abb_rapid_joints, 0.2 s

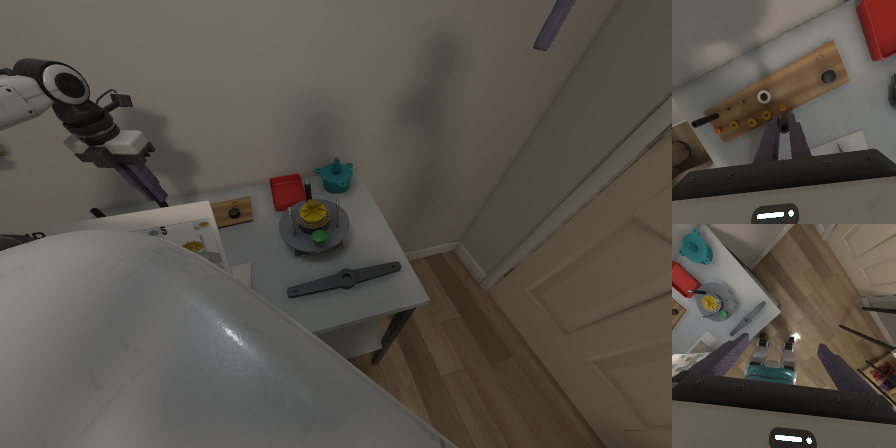R joints 147 -3 -124 46 153 -110 42, 439 -31 1335, 0 0 -100, 0 -100 0, 128. L joints 84 115 -82 95 91 -87 14, 230 669 992, 7 6 -100, 56 -83 -1, 16. Torso joints 398. Base. Head 35 48. Camera 135 45 1366, 55 38 -74, 57 -82 0
T_ROB_R: MoveAbsJ [147.0,-2.9,-124.1,45.9,153.0,-109.8,42.0], vmax, fine, tool0;
T_ROB_R: g_MoveTo 128.0;
T_ROB_L: MoveAbsJ [83.8,115.2,-82.1,94.6,90.9,-86.9,13.7], vmax, fine, tool0;
T_ROB_L: g_MoveTo 15.9;
Set_torso [398.3];
Set_base [0.0,0.0,0.0];
Set_head [34.9,48.0];

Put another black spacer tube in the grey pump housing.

T_ROB_L: MoveAbsJ [83.0,113.3,-77.8,104.1,92.0,-90.3,25.1], vmax, fine, tool0;
T_ROB_L: g_MoveTo 8.4;
